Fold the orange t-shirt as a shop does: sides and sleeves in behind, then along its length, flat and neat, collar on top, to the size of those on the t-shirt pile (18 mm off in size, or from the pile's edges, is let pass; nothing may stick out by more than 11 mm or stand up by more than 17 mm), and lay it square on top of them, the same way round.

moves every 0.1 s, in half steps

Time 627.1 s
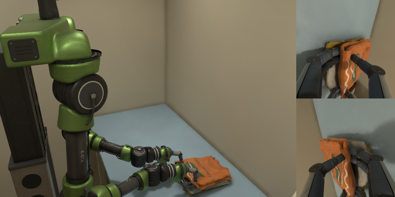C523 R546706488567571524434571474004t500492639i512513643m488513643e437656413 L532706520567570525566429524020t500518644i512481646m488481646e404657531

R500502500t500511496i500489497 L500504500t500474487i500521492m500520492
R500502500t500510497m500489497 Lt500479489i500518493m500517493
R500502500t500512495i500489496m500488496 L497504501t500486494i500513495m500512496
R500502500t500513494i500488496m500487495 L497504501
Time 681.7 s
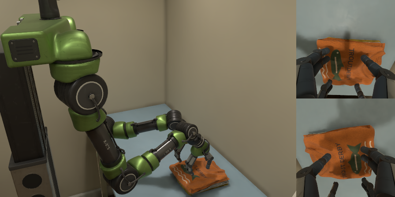C523 R553696498502600501406502466072t500455645i512543646m488545647e468654440 L543696524502600501594498535075t500546646i512454647m488454647e440653525

R497518503t500505500i500495500m500495500 L498516499t500495500i500505500m500505500
R497518501t500505500i500495500m500495500 L498518499t500495500i500505500m500505500
R497520501t500505500i500495500m500495500 L498520499t500495500i500505500m500505500
R497520501t500504500i500495500m500495500 L498522499t500495500i500505500m500505500
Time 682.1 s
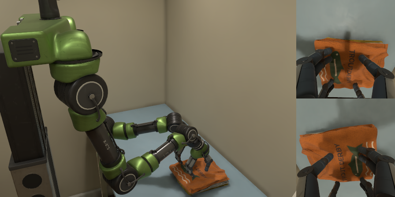C523 R553700499502600501406502466060t500461645i512538646m488539647e468654439 L543700524502600501594498535064t500541646i512460647m488460647e440653525

R497524501t500504500i500497500m500497500 L498524499t500495500i500505500m500505500
R497524501t500511498i500492499m500492499 L498524499i500503500m500503500
R497524501t500503500i500498500m500497500 L498524499t500488498i500509499m500509499
R497522501t500498500i500501500m500499500 L498522499t500496500i500503500m500503500
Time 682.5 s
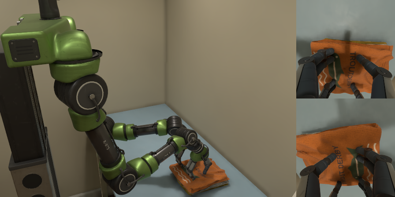C523 R553704499502600501406502466048t500468645i512533646m488534646e468654439 L543704524502600501594498535049t500532645i512466646m488466646e440653525

R498518499t500495501 L498518499t500502500i500501500m500501500
R500512500 L498512499i500498500m500497500
R498508499m500501500 L498508499t500504500i500498500m500498500
L498504499
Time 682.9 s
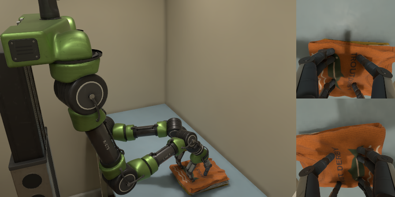C523 R553706499502600501406502466054t500464645i512535646m488535646e468654439 L543706524502600501594498535054t500536645i512465646m488465646e439653525

Rt500499500 Lt500501500
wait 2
R500496500 L498496499
R500492500 L498492499
R500484500i500501501m500501501 L498484499
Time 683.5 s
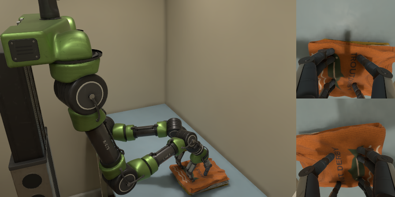C523 R553706499502600501406502466055t500464645i512535646m488535646e468654439 L543706524502600501594498535054t500536645i512465646m488465646e439653525

R498476499t500499500m500501500 L498476499
R499472497 L499472497
R499472497t500500501i500499500 L499470497
R500474496t500501500 L502472496
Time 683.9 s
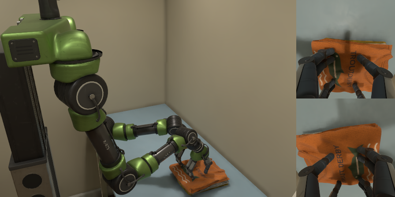C523 R553702499502600501406502466056t500463646i512536647m488536646e468654439 L543702524502600501594498535055t500537645i512465646m488465646e440653525

R501476494t500501500 L503476495
R505478489 L506480487
R510482483 L510484483
R512486479 L513488477
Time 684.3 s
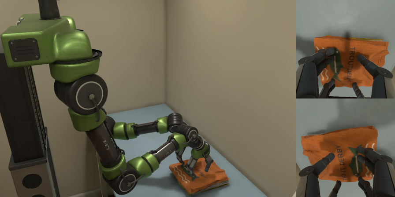C523 R554699497502600501406502466055t500464646i512536647m488536646e468654439 L544699522502600501594498534055t500537645i512465646m488465646e441653525

R514490475 L514492475
R514498475m500499500 L514498474
R514504474 L514504474
R511508476 L514508475
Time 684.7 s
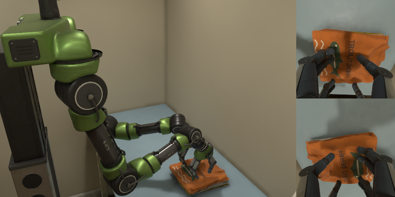C523 R557698493502600501406502466055t500464646i512536647m488536646e469654438 L547698518502600501594498535055t500537645i512465646m488465646e444652523

R508512482 L509512480
R506514487 L506514487
R503516493 L502516492
R500518496 L500520496
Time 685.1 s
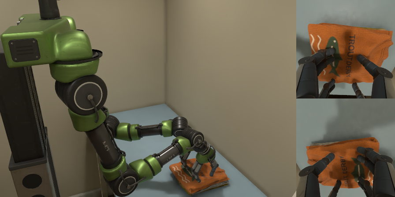C523 R558700491502600501406502466055t500464646i512536647m488535646e469654437 L548701515502600501594498535055t500537645i512465646m488465646e446651522

R499522497 L499522497
R498524499 L498524499
R498524499 L498522499
R498520499 L500518500
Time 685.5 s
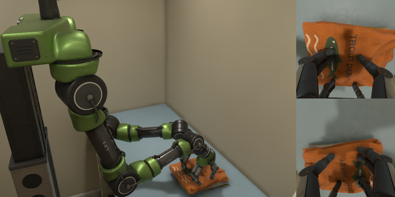C523 R559704490502600501406502466055t500464646i512536647m488535646e468654437 L549705515502600501594498535055t500537645i512465646m488465646e446651522

R498514499 L498514499
hold
hold
hold
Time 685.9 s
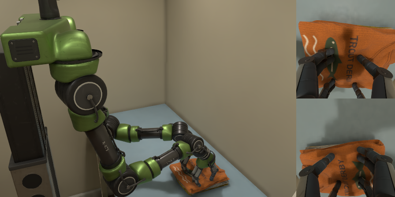C523 R559706490502600501406502466054t500464646i512536647m488535646e468654437 L549706515502600501594498535055t500537645i512465646m488465646e446651522

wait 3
Lm500499500
Rm500501501
Lt500500501
hold
hold
R498496499 L497498501m500499501
R498494499m500500499 L497494501i500499501
R498490499 L497490501
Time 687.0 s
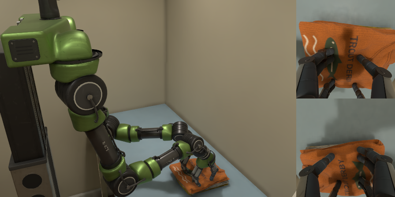C523 R559706490502600501406502466055t500464646i512536647m488536647e468654437 L549706515502600501594498535055t500536646i512464647m488464647e446651522

R497486501 L500486500t500500499
R497482501 L498482499
R497478501 L498480499i500500499m500501499
R498478499 L498478499i500501499
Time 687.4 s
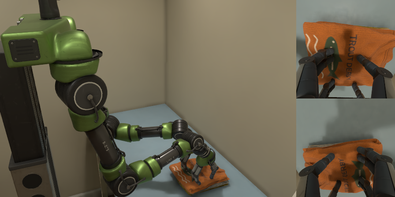C523 R558703490502600501406502466055t500464646i512536647m488536646e468654437 L549703515502600501594498535055t500536645i512464647m488464647e446651522

R498478499t500497500i500503500m500502500 L498478499t500503500i500498499m500498499
R500478500 L498478499
R500478500t500496500i500504500m500503500 L498478499t500504500i500496500m500496500
R498478499t500496500i500504500m500504500 L497478501t500504500i500496500m500496500
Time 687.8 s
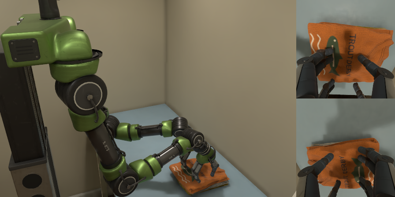C523 R559700490502600501406502466060t500461646i512539647m488538646e469654437 L549700515502600501594498535061t500540645i512462646m488462646e446651522

R497478501t500496500m500504500 L498478504501500498500t500504500i500496500m500496500
R497478501t500495500i500504500m500505500 L497478505t500504500i500495500m500495500
R497478501501500498500i500504500 L497478507t500504500
R498478499t500495500i500505500m500505500 L496476509501500498500t500505500i500495500m500495500
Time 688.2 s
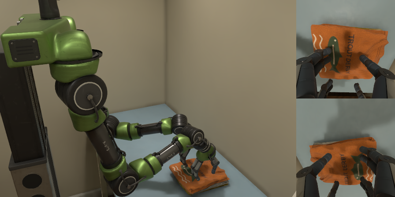C523 R558696490502600501406502466070t500456646i512543647m488543646e469654437 L549696516503600501594497535070t500544645i512457646m488457646e446651522

R498478499 L495476511
R498478499501500498500t500495500i500505500m500506500 L494478513502500496500t500505500i500495500m500495500
R498480499502500496500m500504500 L494480513
R498480499t500495500i500506500m500506500 L493482515t500505500i500495500m500495500
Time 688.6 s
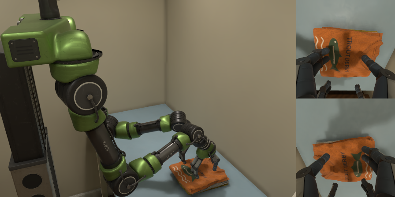C523 R559693490504600502406504466080t500451646i512548647m488548646e469654437 L548693518504600502594496535080t500549645i512452646m488452646e445651523

R498482499m500504500 L493482515501500498500
R498484499t500494500i500506500m500506500 L493484515t500506500i500494500m500494500
R500486500501500498500t500496500m500504500 L496486514501500498500t500503500i500497500m500497500
R500486500t500494500i500505500m500505500 L496486514501500498500t500506500i500494500m500494500
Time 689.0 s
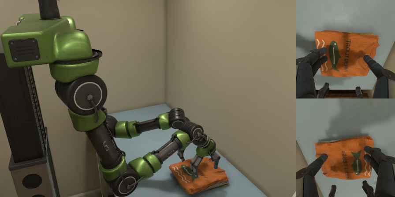C523 R559690490505600502406505466091t500445646i512554647m488554647e469654437 L547690520505600502594495535090t500554645i512447646m488447646e444652524

R500486500i500504500m500504500 L494486513t500503500i500496500m500496500
R498488499t500495500i500506500m500505500 L494486513501500498500t500506500i500494500m500494500
R498488499499500497500t500496500m500505500 L494488513t500503500
R498488499t500495500i500505500m500505500 L493488515t500506500i500494500m500494500
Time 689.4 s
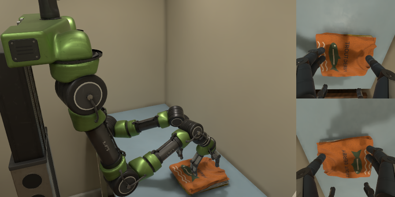C523 R559688490505600502406506466102t500440646i512559647m488559647e469654437 L547688522506600502594494534101t500560645i512441647m488441647e443652524

R498488499t500495500i500504500m500505500 L493490515t500504500i500496500m500496500
R500490500t500495500i500505500m500505500 L494488517501500498500t500506500i500494500m500495500
R500490500t500496500i500505500m500505500 L494490517i500496500
R500492500t500496500i500505499m500505500 L494490517t500505500i500495500m500495500
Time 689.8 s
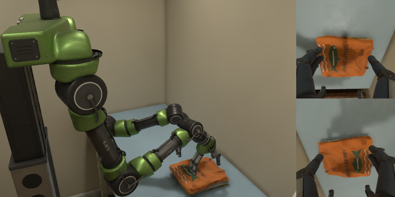C523 R559687490506600502406506466114t500434646i512565647m488565647e469654437 L546687525507600503594493534113t500566645i512435647m488436647e442652525

R498492499501498498500t500496500i500505500m500505500 L492492516m500496500
R498492499t500495500i500505500m500504500 L492494516t500505500i500495500m500494500
R498494499t500496500i500504500m500503500 L493494515
Rt500496500i500504500m500504500 L495496511t500505500i500495500m500495500
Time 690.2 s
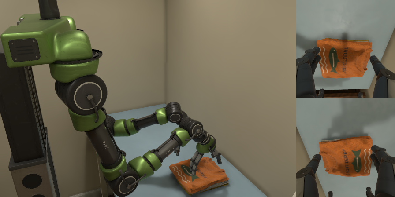C523 R559686490507600502407507465125t500428646i512571647m488571647e469654437 L545686528507600503594493535125t500571645i512430647m488429647e441653526

Rt500497500 L497498507
hold
hold
L497498501
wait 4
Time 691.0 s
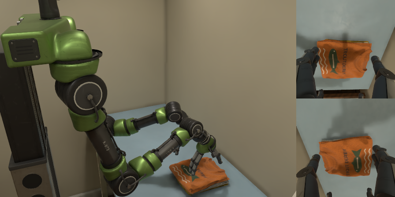C523 R559686490506600502407507465126t500425646i512573647m488573647e469654437 L545686529507600503594493534126t500575645i512426646m488426646e441653526

hold
hold
Lt500501500i500499500m500499500
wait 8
Rt500499500
Ri500501500m500501500
hold
hold
hold
hold
R499498497t500502500i500498500m500498500 Lt500498500i500502500m500502500
R498498495t500506502i500495502m500495502 L495500502500502500500t500494503i500505502m500505502
R496500489t500503500i500497500m500497500 L489502504500504500500t500497500i500503500m500503500
R496502485500502500500t500504500i500496500m500496500 L485502509500504500500t500496501i500503501m500503501
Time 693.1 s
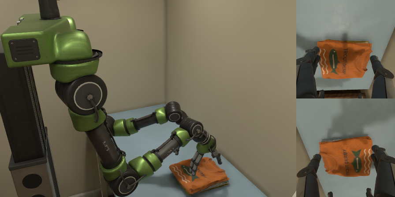C523 R559686489506600502407507465125t500429647i512571648m488571647e469654437 L545686529506600503594493534125t500571647i512429647m488429647e441653526

R494504480i500498499m500497499 L482504511500506500500t500487503i500510503m500510503
R494506475t500503499i500497499m500496499 L479506512499506502500t500497499i500503499m500503499
R493508472t500503499i500497499m500496499 L479508512499508502500
R495508473t500504500i500496500m500495500 L479508512501508503500t500503497i500502498m500502498
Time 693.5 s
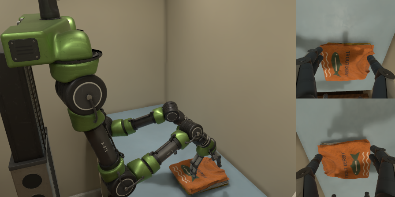C523 R558687486506600502406507466117t500432646i512567647m488566646e467655435 L542687531506600502595494530114t500566647i512435648m488435648e438654527

R495508473500502500500t500505500i500496500m500495500 L479508512501508503500t500499499i500502499m500502499
R494510475t500505500i500495500m500494500 L479510512t500496500i500504500m500504500
R494512475t500504500m500495500 L479512512500506500500t500495500i500504500m500504500
R495510478t500504500i500496500m500495500 L480512510500506500500t500496500i500504500m500504500
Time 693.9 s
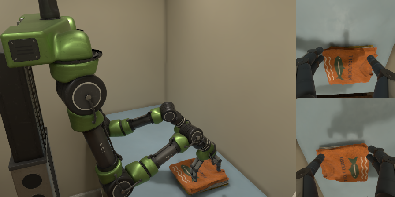C523 R558689481506600502406507467105t500438646i512561647m488560646e464655433 L538689533505600502596495526108t500563646i512438647m488438647e435655528

R494510480t500504500i500496500m500495500 L482512509500508500500t500496500i500504500m500504500
R494512480t500504500i500496500m500494500 L483512508499506502500t500496500i500504500m500504500
R495514482t500504500i500496500 L483512508499506502500t500496500i500504500m500504500
R495514482t500504500i500495500m500494500 L485512509t500496500i500504500m500504500
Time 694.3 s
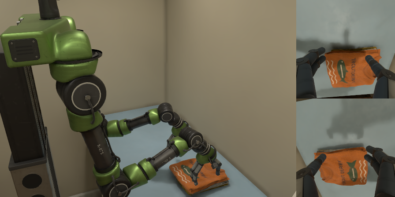C523 R557691478506600502406507467096t500442646i512557647m488554646e462656431 L536691535504600502597495523098t500558646i512443647m488443647e432655528

R496514485502502501500t500504500i500495500 L486514507500504500500t500496500i500504500m500504500
R496514485t500505500i500495500m500494500 L486514507500504500500t500492500i500504500m500504500
R495514487t500505500i500495500 L487514505500506500500t500496500i500505500m500505500
R495514487t500505500i500495500m500495500 L489514506t500496500i500508500m500508500
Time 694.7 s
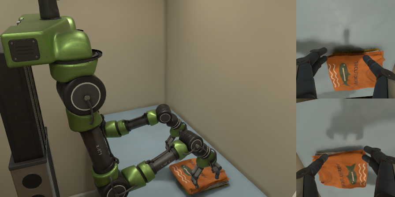C523 R557694476506600503406507467085t500448646i512551647m488548646e461656430 L534694536504600502598496520087t500552646i512448647m488447647e429656529

R496514489t500505500i500495500 L489516504499504502500t500496500i500505500m500505500
R496514489t500505500i500495500m500495500 L491516505i500505500m500505500
R497516492t500505500i500495500 L492516503t500496500i500505500m500505500
R496516494t500505500i500495500m500495500 L495516502500502500500t500496500i500505500m500505500
